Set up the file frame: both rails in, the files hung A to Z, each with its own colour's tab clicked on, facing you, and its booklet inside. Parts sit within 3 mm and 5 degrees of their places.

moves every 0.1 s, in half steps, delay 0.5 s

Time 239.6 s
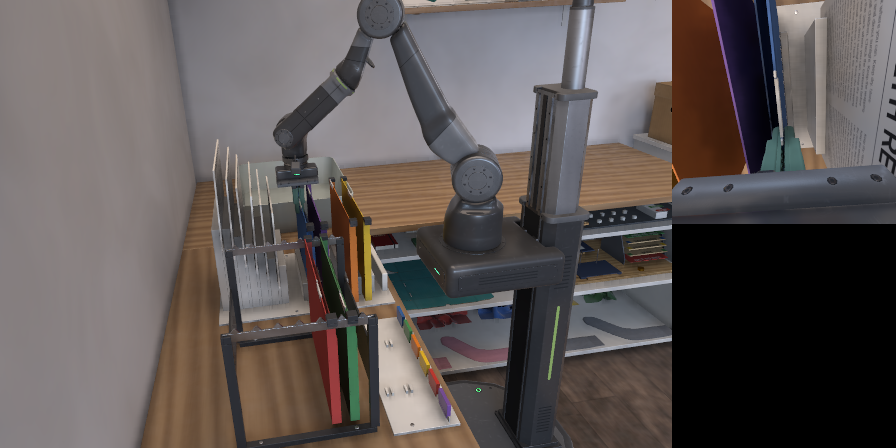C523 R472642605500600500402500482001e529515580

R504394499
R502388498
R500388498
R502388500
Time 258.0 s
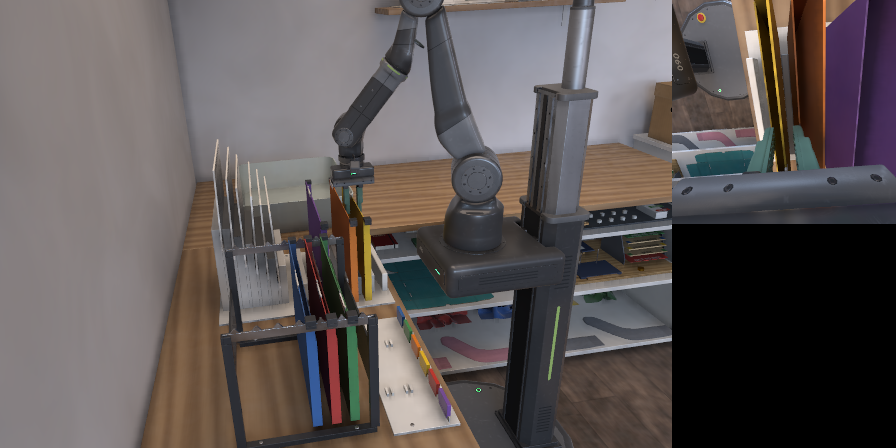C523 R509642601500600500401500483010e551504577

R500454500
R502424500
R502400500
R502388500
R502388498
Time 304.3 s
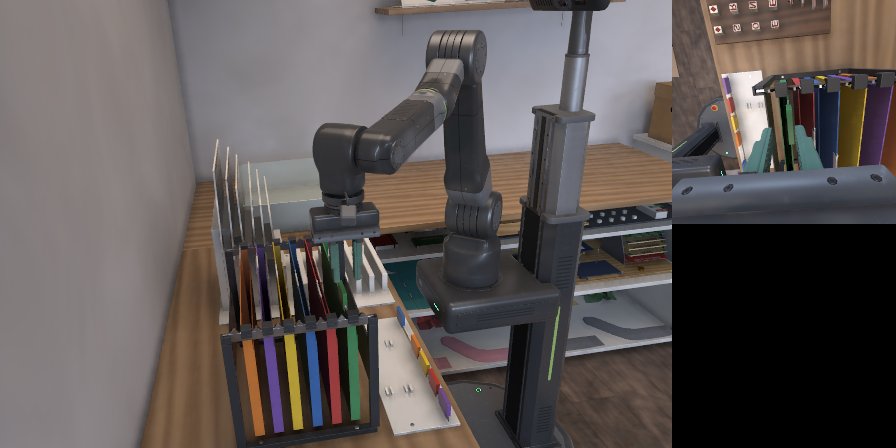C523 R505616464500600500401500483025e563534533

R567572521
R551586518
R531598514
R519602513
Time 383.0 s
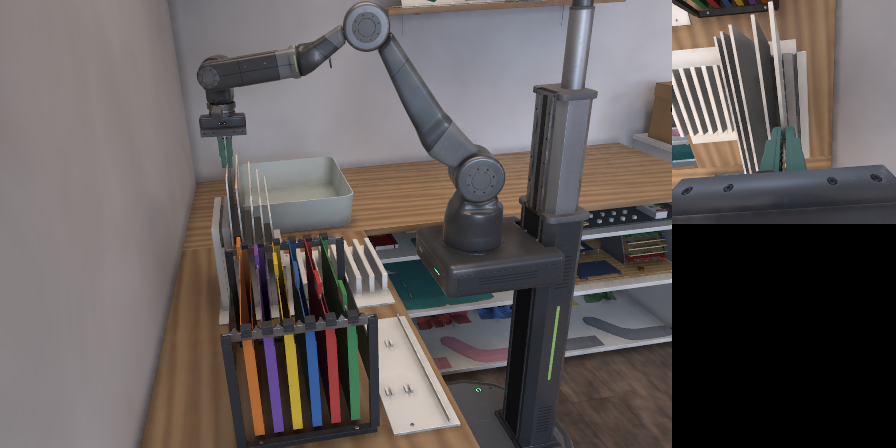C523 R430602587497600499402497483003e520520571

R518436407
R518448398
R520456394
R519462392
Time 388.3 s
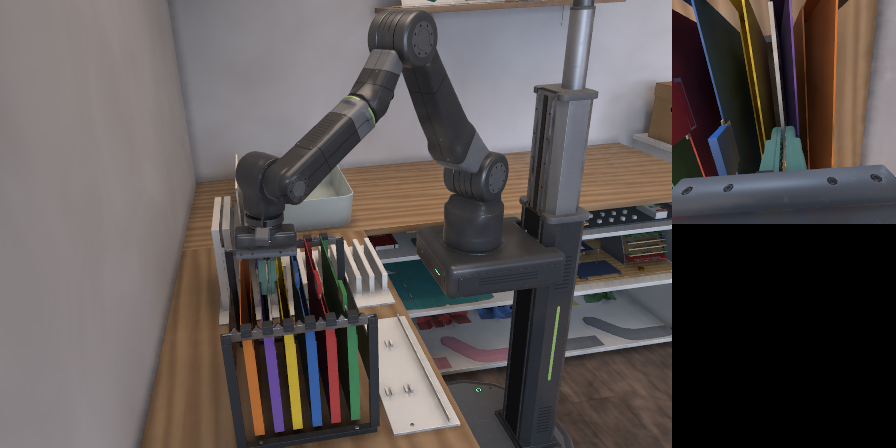C523 R466634482495600499402495483003e535524524

hold
hold
hold
hold
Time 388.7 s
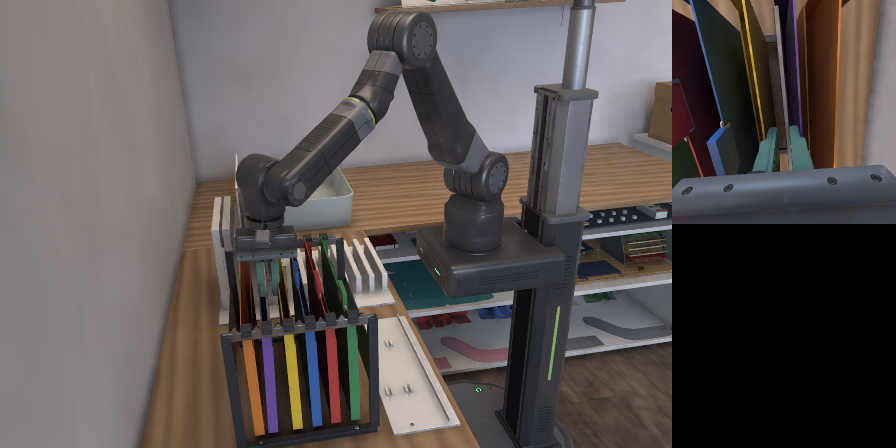C523 R466634482495600499402495483007e534524523

hold
hold
R503476504
R505450503
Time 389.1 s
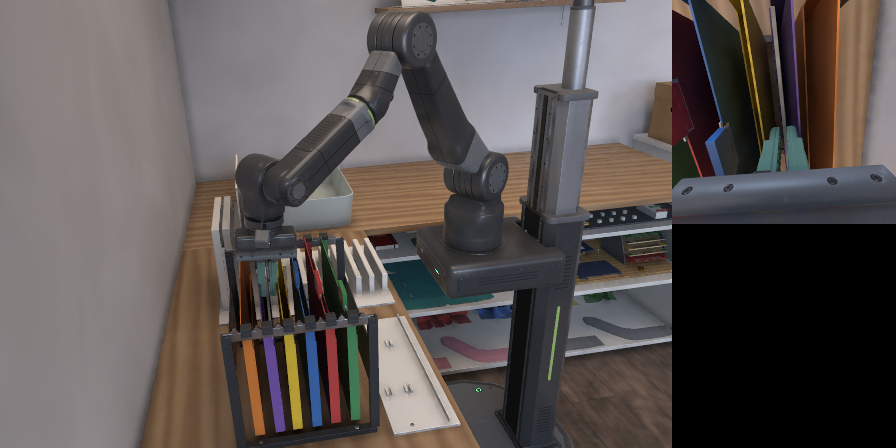C523 R466634482495600499402495483007e534524523

R507420503
R506404509
R495414538
R483436571
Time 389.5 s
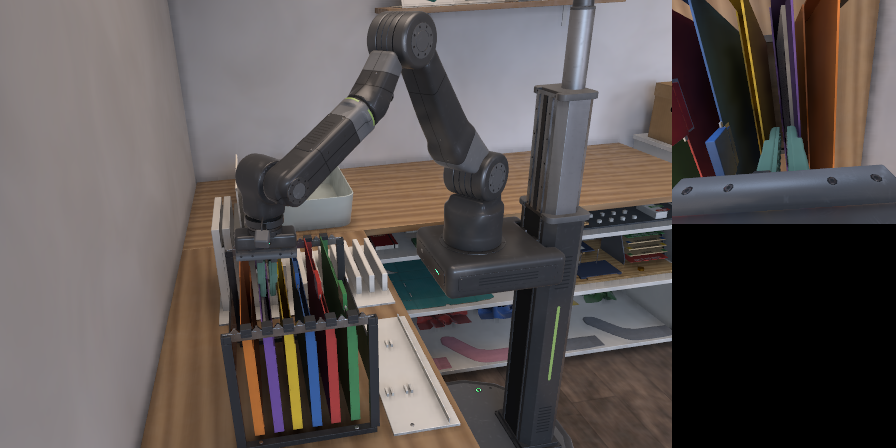C523 R466634482495600499402495483007e534524523

R474456593
R471466602
R470472604
R470472604
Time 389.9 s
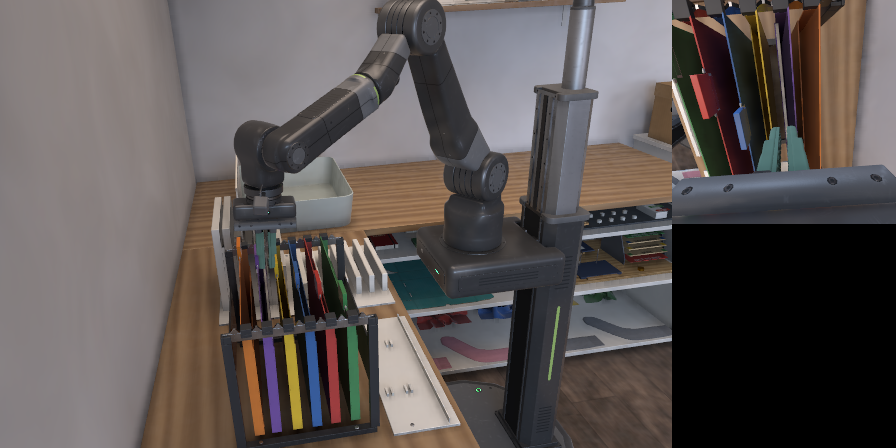C523 R467617483495600499402494483007e539519528

R470470604
R470470606
R470474606
R470476606500500500515
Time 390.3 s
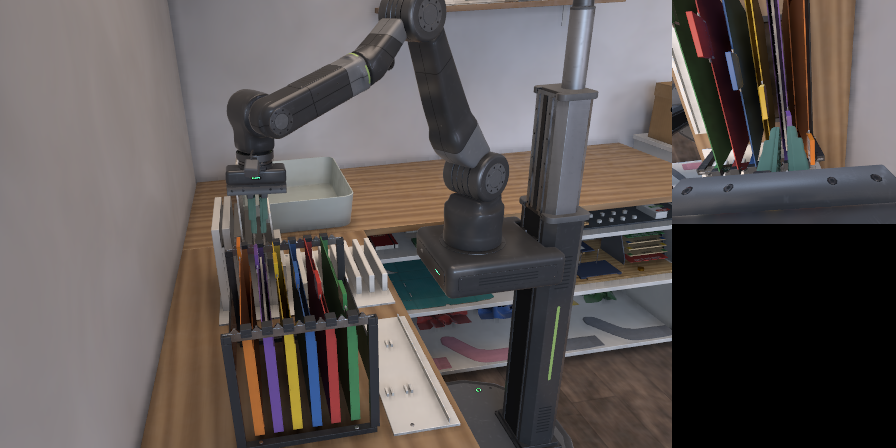C523 R460608505495600499402495483007e541513541

R470480604
R470482604502500498500
R470486604503500495500
R468488606
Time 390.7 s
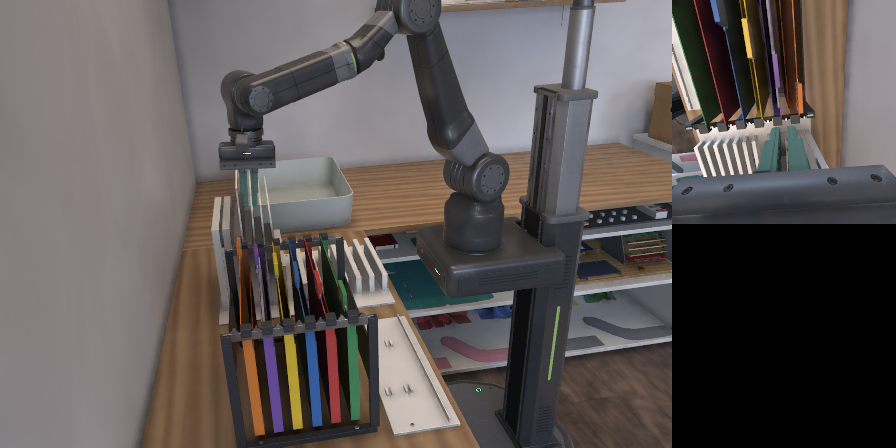C523 R454603524495600499402495483007e540511548

R468490606502500498500
R471490600501500496500
R477494580
R485494558502500498500
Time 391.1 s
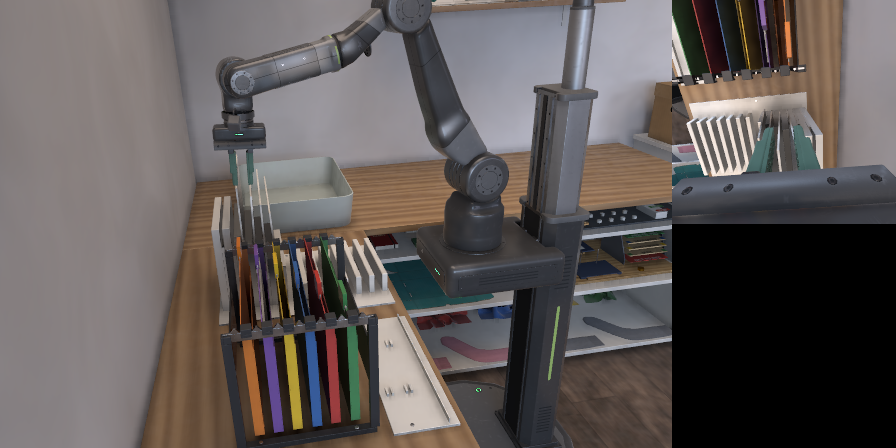C523 R446599546496600499402496483022e537511556

R494496530
hold
hold
hold
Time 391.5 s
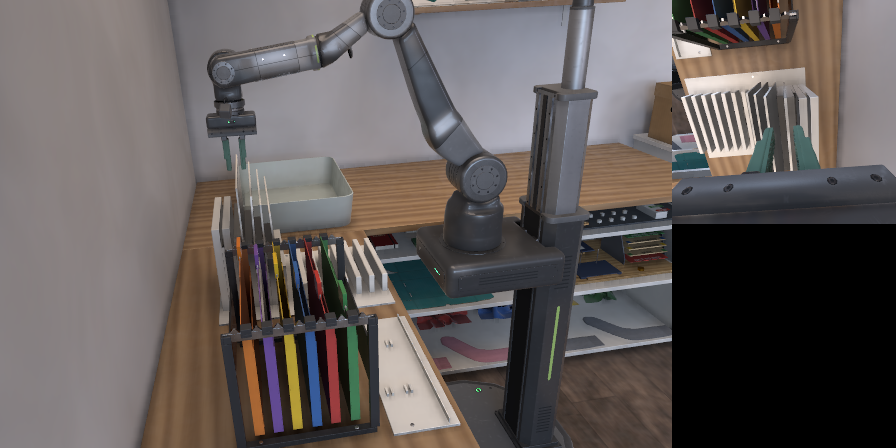C523 R439597568499600499401499483022e530514563

hold
hold
hold
R502498498
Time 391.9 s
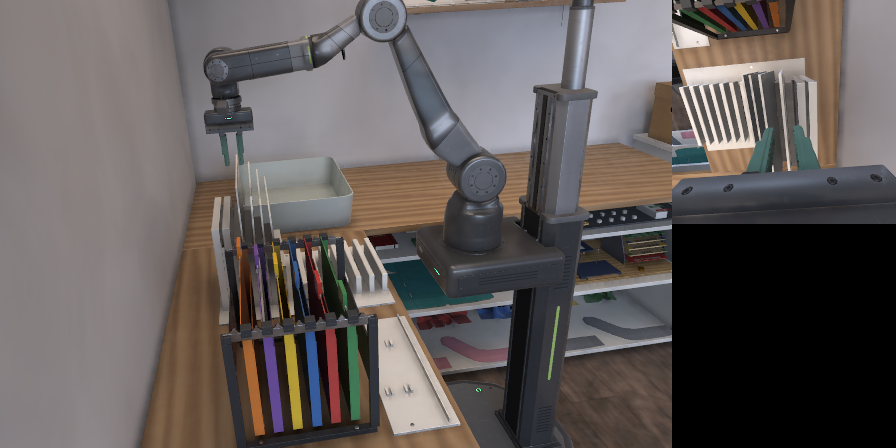C523 R438596573500600500401500483022e527515566

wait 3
R502512508
R499524516
R500538518
R500542512
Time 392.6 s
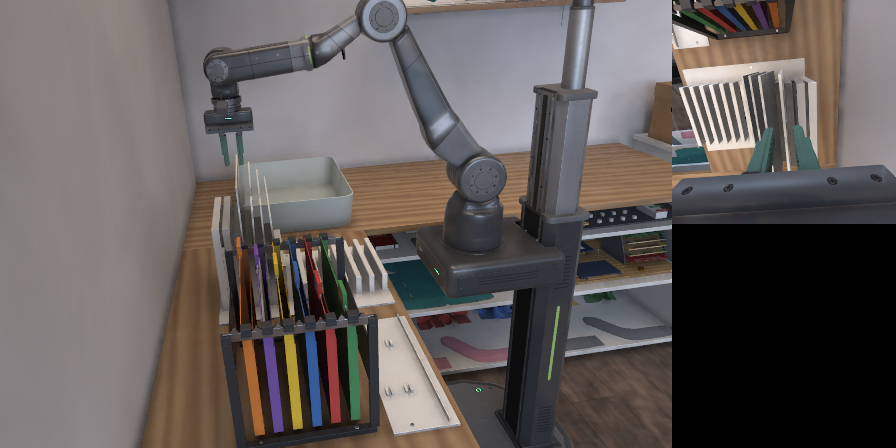C523 R438596573500600500401500483022e527515566

R501538506
R502528502
R502516500
hold
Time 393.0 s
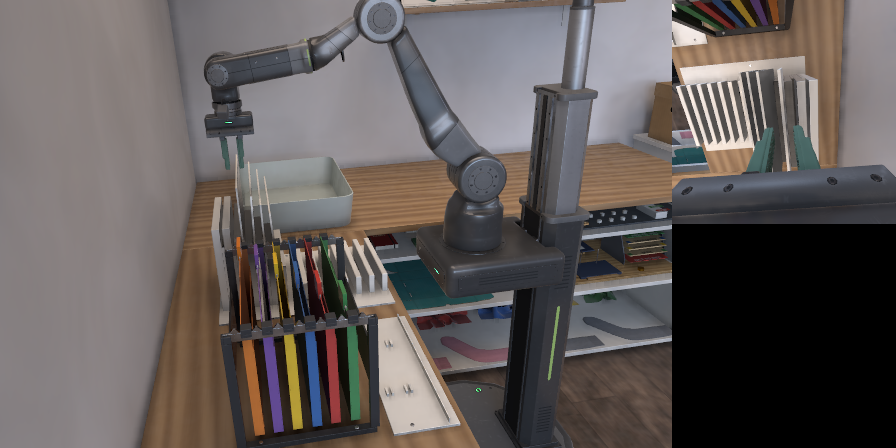C523 R437600575500600500401500483022e526516566

hold
hold
R504498499500500500478
hold
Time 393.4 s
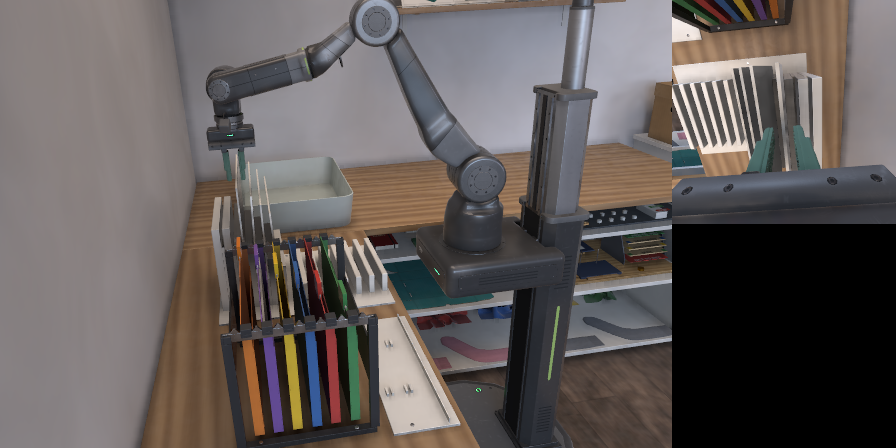C523 R437608576500600500401500483022e524517567

R502498500
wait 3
R502488500
R502466500
R502436502
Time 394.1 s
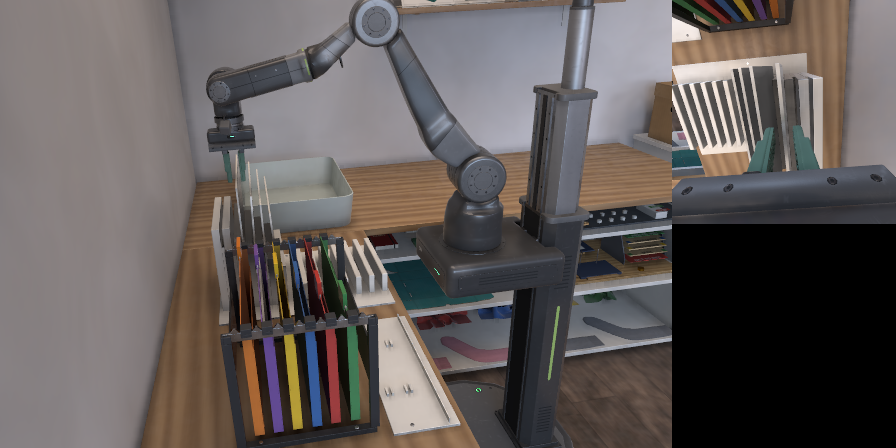C523 R437608576500600500401500483010e524518567

R504410501
R504394499
R503388495
R504394481
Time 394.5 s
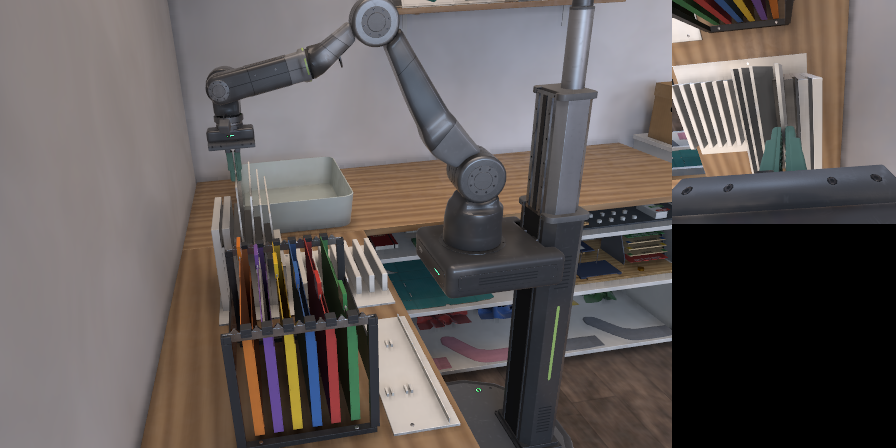C523 R437607576500600500401500483003e524518567

R508404460
R513426434
R517452411
R520476396
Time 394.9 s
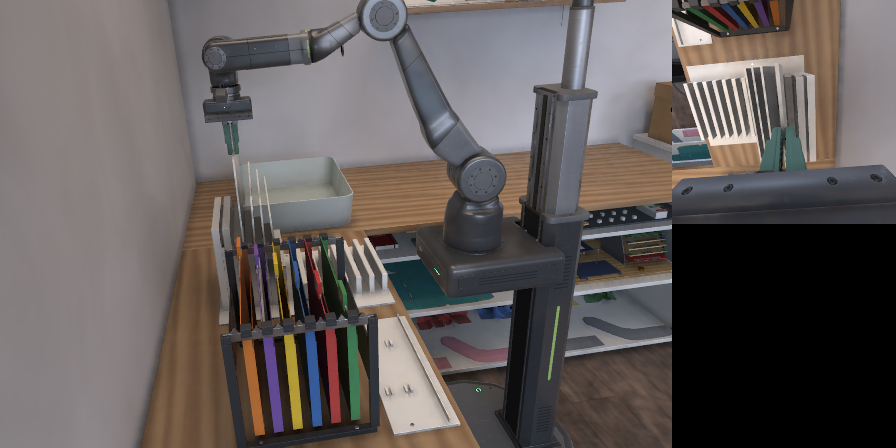C523 R437588576500600500401500483003e528515567

R519490392
R522496394
R522498394
R522498394
